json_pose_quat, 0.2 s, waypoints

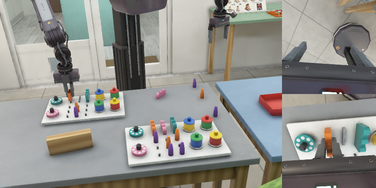R 128 -487 52, 0 0 -100, 48 88 0, 13. L 281 349 173, 1 0 -100, 0 -100 0, 110. Base. Camera 1337 -871 686, -74 48 -47, 57 82 -5
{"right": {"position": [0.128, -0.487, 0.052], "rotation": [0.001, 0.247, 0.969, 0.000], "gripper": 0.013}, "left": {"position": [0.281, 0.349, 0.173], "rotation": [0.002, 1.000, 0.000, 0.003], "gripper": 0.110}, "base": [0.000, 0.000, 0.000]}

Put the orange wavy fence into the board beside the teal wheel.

{"right": {"position": [0.129, -0.488, 0.049], "rotation": [0.001, 0.252, 0.968, 0.000], "gripper": 0.000}, "left": {"position": [0.282, 0.349, 0.173]}}
